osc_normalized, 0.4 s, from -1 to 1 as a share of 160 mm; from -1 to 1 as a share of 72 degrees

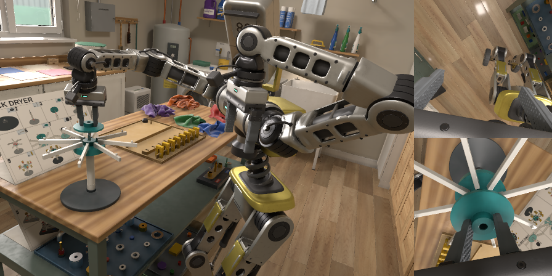R 542 -112 278, -3 -24 -97, 99 -14 0, 31. L 199 277 388, 0 0 -100, 0 -100 0, 110. Base. Camera 478 857 631, -31 -88 -37, -95 29 11

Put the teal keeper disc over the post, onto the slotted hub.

[0.003, -0.001, -0.113, 0.000, 0.000, 0.000, 0.62, 0.000, 0.000, 0.000, 0.000, 0.000, 0.000, -1.00, 0.000, 0.000, 0.000]
